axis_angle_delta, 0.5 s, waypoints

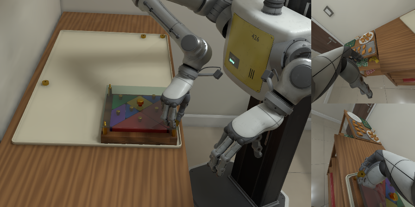R 441 95 95, 0 1 -100, 92 39 0, 18, tips 16 33 134, 26 68 135, 7 67 135, -11 47 60. L 472 424 234, 0 0 -100, -100 0 0, 104, tips 9 10 133, 25 -112 135, 6 -113 135, -11 -113 131. Base. Camera 944 894 810, -39 -72 -57, -90 43 6

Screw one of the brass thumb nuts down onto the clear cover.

right position: 0.1 0.0 -0.1; rotation: -0.01 0.00 -1.00 60.1; gripper: 0.3; thumb: -0.3 1.4 -0.4; index: -0.1 -0.7 -0.2; middle: 0.0 -0.5 -0.2; ring: 0.0 -0.1 0.0
left position: 0.0 0.0 0.0
base: 0.0 0.0 0.0
